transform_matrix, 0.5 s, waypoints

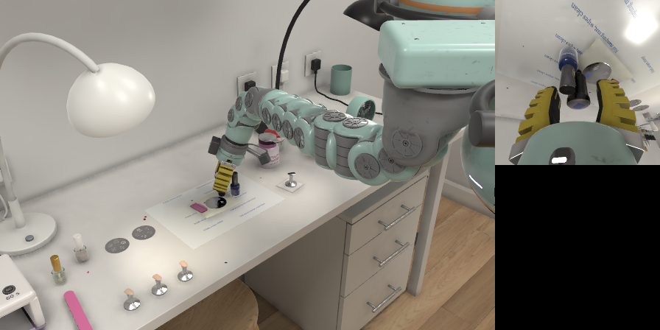R 608 -396 52, 35 1 -94, -3 100 0, 53. Camera 465 683 718, 6 -86 -50, -100 -6 -2
matrix: -0.936 -0.033 0.349 0.608 -0.032 0.999 0.007 -0.396 -0.349 -0.005 -0.937 0.052; gripper: 0.053

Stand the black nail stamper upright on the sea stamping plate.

matrix: -0.936 -0.034 0.349 0.608 -0.033 0.999 0.008 -0.396 -0.349 -0.004 -0.937 0.052; gripper: 0.000
